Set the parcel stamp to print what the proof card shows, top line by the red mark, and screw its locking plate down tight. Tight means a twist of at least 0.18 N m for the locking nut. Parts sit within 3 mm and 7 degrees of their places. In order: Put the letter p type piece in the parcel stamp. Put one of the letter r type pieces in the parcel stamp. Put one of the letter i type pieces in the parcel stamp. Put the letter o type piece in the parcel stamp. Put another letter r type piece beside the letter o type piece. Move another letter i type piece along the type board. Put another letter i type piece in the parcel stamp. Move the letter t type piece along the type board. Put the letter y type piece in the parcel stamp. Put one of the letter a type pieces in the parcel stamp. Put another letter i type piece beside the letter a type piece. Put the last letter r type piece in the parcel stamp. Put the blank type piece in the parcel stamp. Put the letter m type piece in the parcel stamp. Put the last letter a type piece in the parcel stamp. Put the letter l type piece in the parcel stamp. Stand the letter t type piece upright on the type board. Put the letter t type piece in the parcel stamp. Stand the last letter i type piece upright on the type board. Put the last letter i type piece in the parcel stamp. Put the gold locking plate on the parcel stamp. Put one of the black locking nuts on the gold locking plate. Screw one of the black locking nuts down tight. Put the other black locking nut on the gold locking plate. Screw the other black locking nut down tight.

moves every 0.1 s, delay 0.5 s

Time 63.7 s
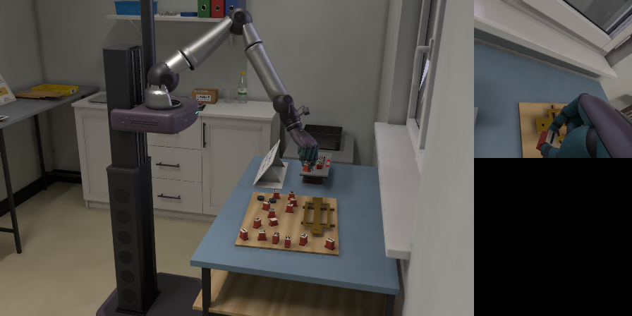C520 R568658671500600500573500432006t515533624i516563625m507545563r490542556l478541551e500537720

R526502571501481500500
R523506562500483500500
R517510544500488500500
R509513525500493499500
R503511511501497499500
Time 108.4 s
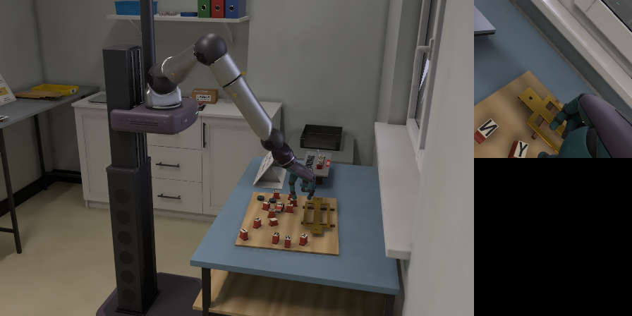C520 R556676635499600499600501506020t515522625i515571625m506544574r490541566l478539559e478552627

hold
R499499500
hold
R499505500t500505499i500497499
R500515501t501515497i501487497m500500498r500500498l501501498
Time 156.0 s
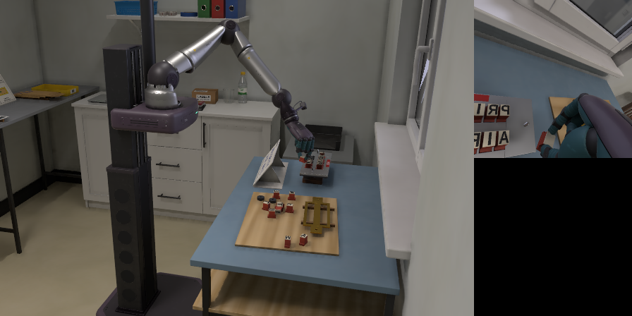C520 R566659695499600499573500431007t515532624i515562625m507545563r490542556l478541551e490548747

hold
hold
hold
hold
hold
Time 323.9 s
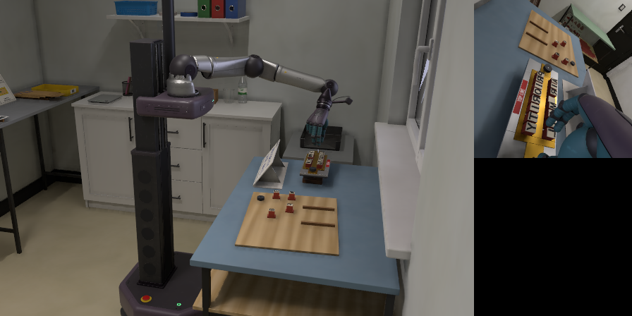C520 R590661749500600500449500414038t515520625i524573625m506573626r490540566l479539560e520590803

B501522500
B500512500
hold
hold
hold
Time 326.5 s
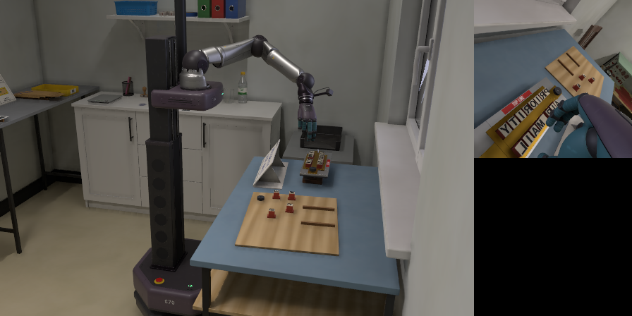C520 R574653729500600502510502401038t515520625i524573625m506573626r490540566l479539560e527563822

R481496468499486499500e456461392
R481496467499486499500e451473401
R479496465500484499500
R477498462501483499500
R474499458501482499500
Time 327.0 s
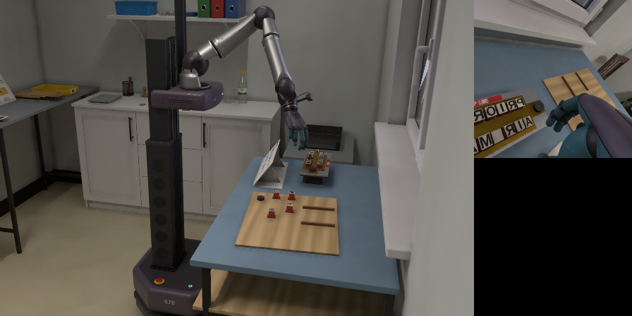C520 R562654708499600501538501408038t515520625i524573625m506573626r490540566l479539560e526535785

R471500456500481499500
R468502454500480499500
R465504451501478499500
R461510447501476499500
R457515443501474499500
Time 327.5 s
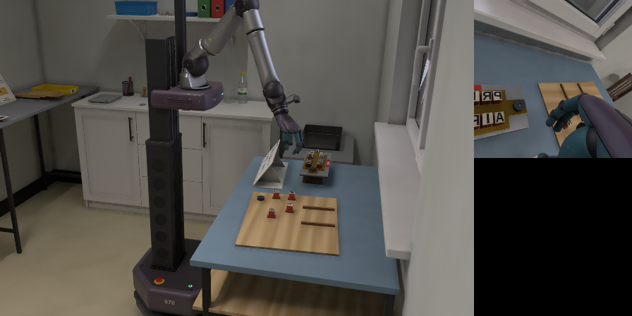C520 R552654692499600500560501420038t515520625i524573625m506573626r490540566l479539560e501524737

R455526443500474499500
R456537446500476499500
R464547459500481499500
R474550473501487499500
R486542487
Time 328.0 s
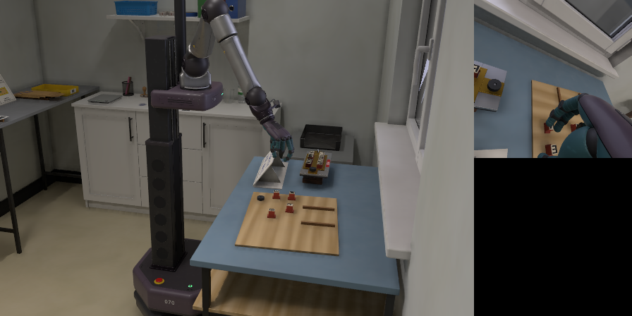C520 R541655674499600500580500440038t515520625i524573625m506573626r490540566l479539560e475529714

R493531495500497500500
R497517499
R499508500
hold
hold
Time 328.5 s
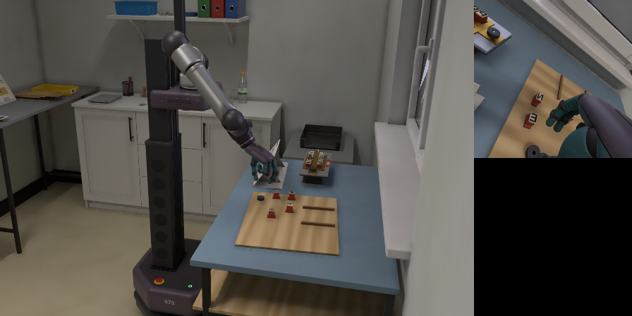C520 R524672653500600500595500470038t515520625i524573625m506573626r490540566l479539560e442563695

hold
hold
hold
R500499502
R501499503
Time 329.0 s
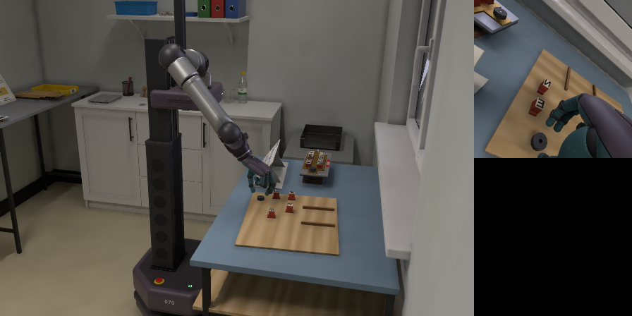C520 R523678651500600500596500471038t515520625i524573625m506573626r490540566l479539560e442567694

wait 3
R500506501
R500514501
R500517501
R500515501
R500510501
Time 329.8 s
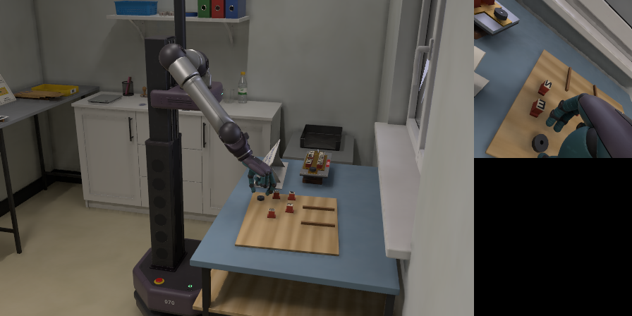C520 R523678652500600500596500471038t515520625i524573625m506573626r490540566l479539560e442567694

R499507501
R499504501
hold
hold
Rt499506500i500494500m500494500
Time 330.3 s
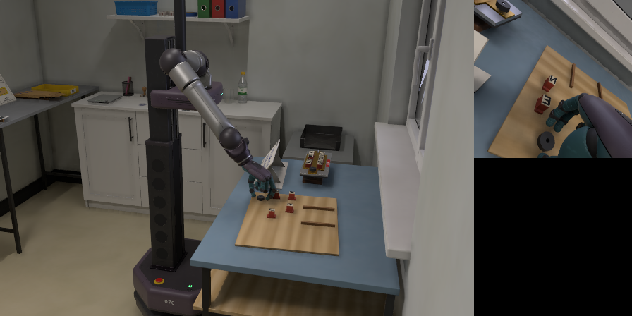C520 R523684652500600500596500471038t515520625i524573625m506573626r490540566l479539560e443571693

R499501501t499512500i500488500m500488500
Rt499513500i500488500m500488500
R500501501t500509499i500495500m500498499
Rt501509497i499497499m500497498r500500499l500500499
R500500501t501516495i499495498m499494497r500500497l501500497
R500491501t501518494i498492497m499491497
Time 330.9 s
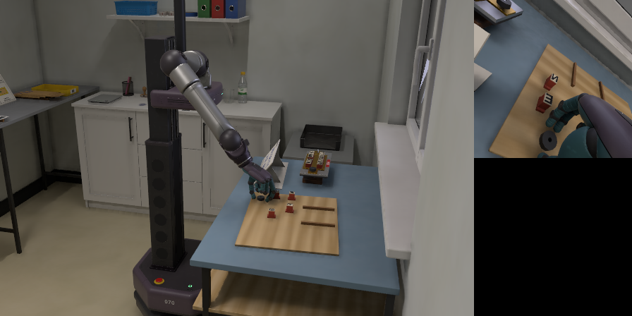C520 R523685652500600500596500471034t516521625i524570625m506571626r490540566l479539560e443572693

R500479502500499500500i498491497r500500497l501501497
R503458506500497500500r500500497l501501497
R508443513500493500500
R517436526500486500500r500500497l500500498
R525440538500479500500r500500497l500500498
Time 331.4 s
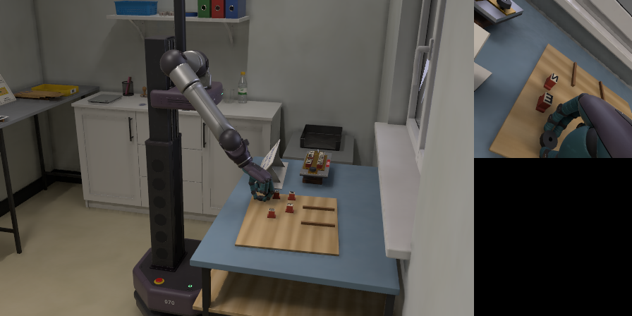C520 R523685652500600500596500471019t515529624i524563625m506563625r490540564l479539557e443572693

R533450550500472500500
R538461558500467500500
R542472563501464500500t501516496r500501498l500501499
R544479566501463500500
R545486567501462500500
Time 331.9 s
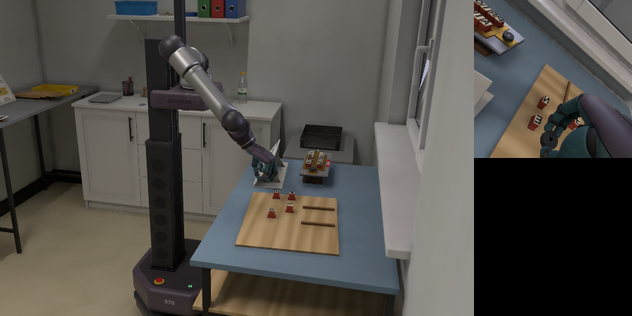C520 R527666657500600500598500481018t515530624i523563625m506563625r490540560l479540554e442559696

R545491568500462499500r499501499l500501499
R545495568500462499500
R546497569500462500500
R546498569500462500500r500502499
R546499569500461500500
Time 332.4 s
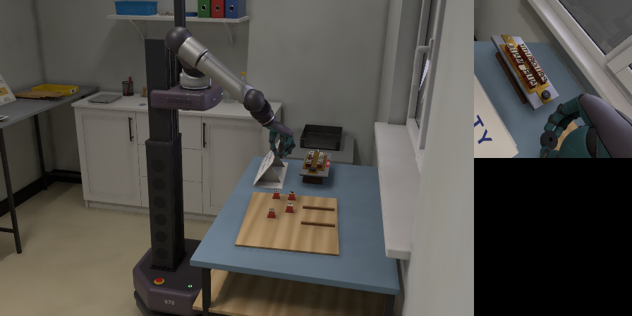C520 R546651685500600500593500535018t515529624i523563625m506563625r490541557l479541552e451553697

R545499568501462500500
R545500568501462500500
R544503568500462500500
R542509566500464500500
R535519555500470499500
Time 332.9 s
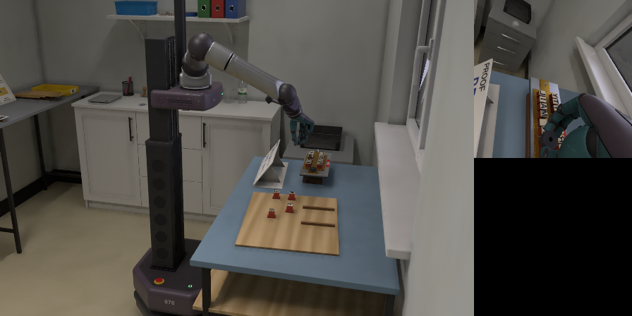C520 R566650714500600500559500580018t515529624i523563625m506563625r490543556l478542551e473559697

R526526542500477499500
R515527524500486500500
R507521512
R502513504500498500500
hold
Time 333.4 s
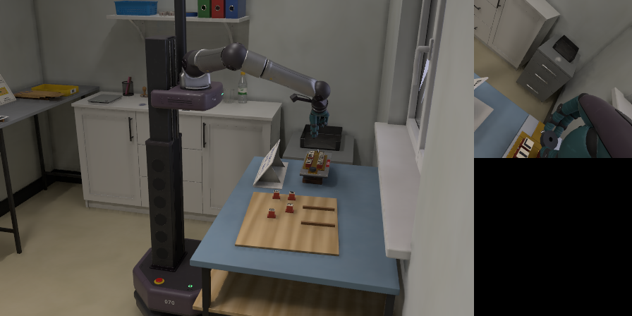C520 R585653741500600500509500600018t515529624i523563625m506563625r490543556l478542551e504570707

Rt500516495
hold
hold
hold
hold
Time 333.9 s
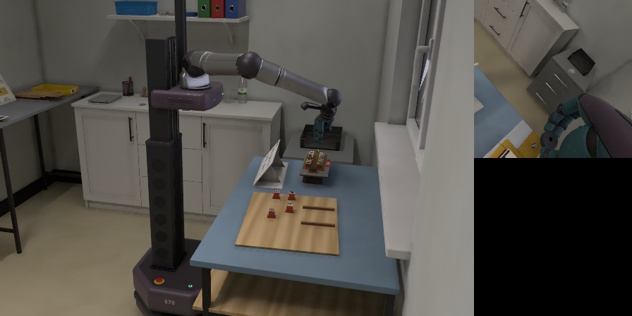C520 R589661748500600501497499600018t515529624i523563625m506563625r490543556l478542551e512577713

R498499499
hold
hold
hold
hold
R499507501
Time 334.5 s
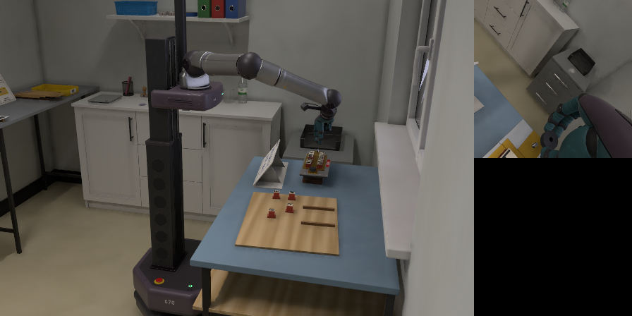C520 R589661748500600500497500600018t514530624i523563625m506563625r490543556l478542551e512577713

R498514501
R498518501
R499515501
R499511501
R499507501
R499505500
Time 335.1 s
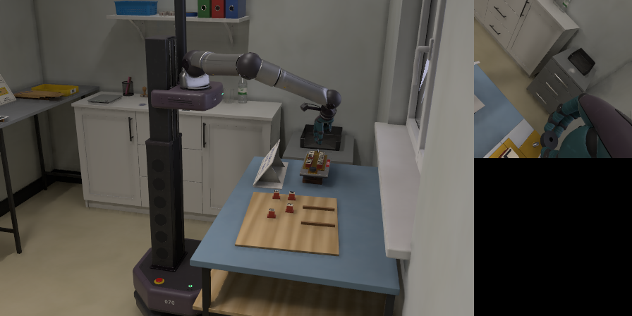C520 R589663747500600501497499600018t514530624i523563625m506563625r490543556l478542551e512578713

R499504500
R499503500
R498503501
hold
R499501500
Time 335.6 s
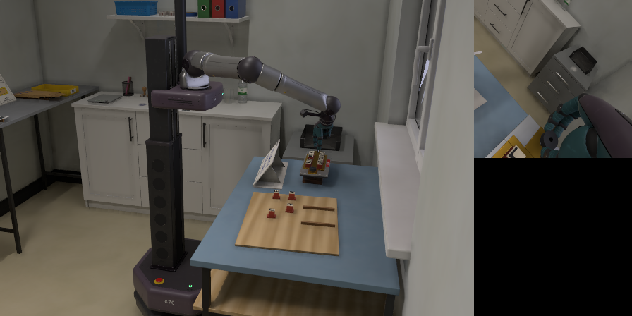C520 R589668748500600501497499600018t514530624i523563625m506563625r490543556l478542551e513581713

hold
Rt502515495i499491497
hold
hold
R499501500t502516495m500491496
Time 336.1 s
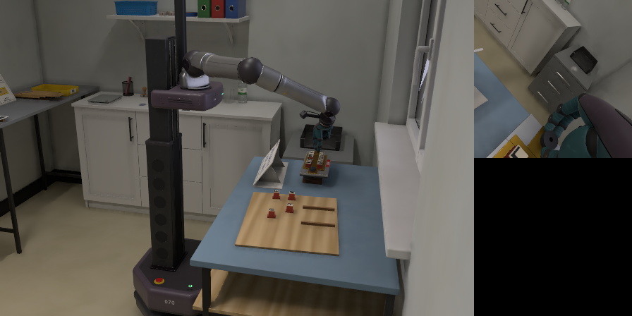C520 R589669748500600500497500600018t514530624i523563625m506563625r490543556l478542551e513582713

R500503500
R500504500
R500503500500503500500
R500502499499523500500e483496486
R499500499499545499500
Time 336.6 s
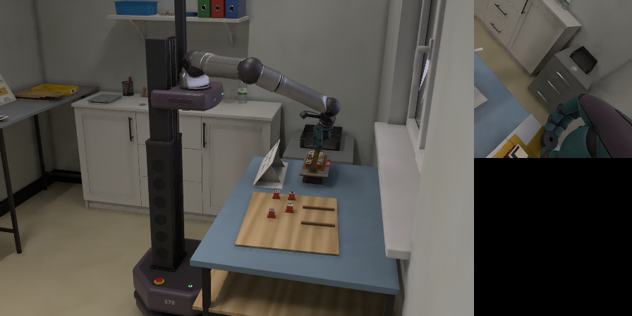C520 R589669748500600501497499600018t514529624i524563625m506563625r490543556l478542551e513582713

R499500499500559499500
R499500499500561499500
R499500499501555499500
R499500500501548499500
R498500500500541499500
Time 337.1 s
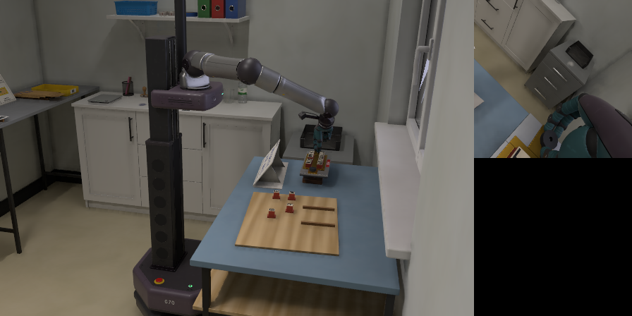C520 R589671748500600500518501598018t515529624i524563625m506562624r490543556l478542551e509580710

R498500500500535500500
R498500500500531500500
R498500500500529500500
R498500500500528500500
R498500500499527500500
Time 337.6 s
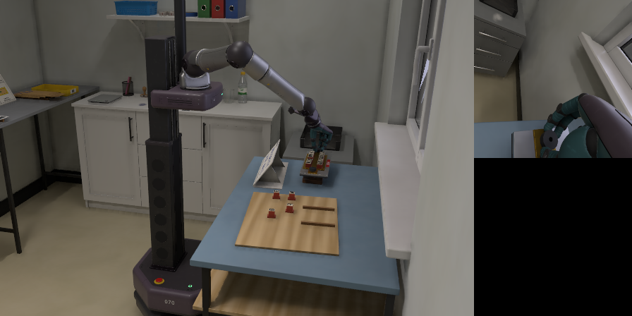C520 R589671748500600500579500562018t515529624i524562625m506562624r490543556l478542551e503566708

R498500500499527500500
R499500500499527500500
R499500500500527500500
R498500500500528501500
R498500500500528501500
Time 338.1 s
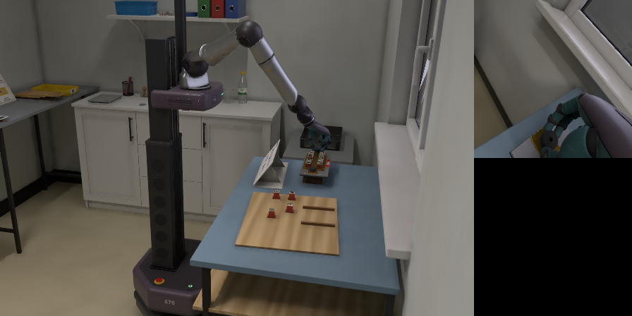C520 R589671748500600501598500521018t514529624i524562625m506562624r490543556l478542551e511549723

R498500500499527501500
R498500500499524500500i498490497
R498500500499522500500
R498500500499519500500e510504551
R498500500500517500500
